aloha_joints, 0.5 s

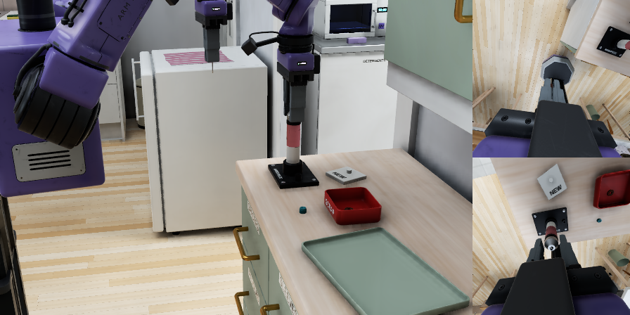R joints 150 -3 26 90 8 -73 57, 508 -70 139, 0 0 -100, -12 -99 0, 34. L joints 152 41 53 114 -15 -101 87, 403 157 217, 0 0 -100, 0 -100 0, 5. Torso joints 776. Base. Camera 90 -1077 467, 26 89 -36, 96 -29 -2
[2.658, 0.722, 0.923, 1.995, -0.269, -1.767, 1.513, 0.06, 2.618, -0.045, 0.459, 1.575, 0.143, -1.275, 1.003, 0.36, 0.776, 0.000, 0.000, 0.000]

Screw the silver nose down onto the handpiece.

[2.659, 0.722, 0.923, 1.995, -0.268, -1.768, 1.513, 0.00, 2.461, 0.188, 0.722, 1.572, -0.202, -1.404, 0.039, 0.36, 0.776, 0.000, 0.000, 0.000]
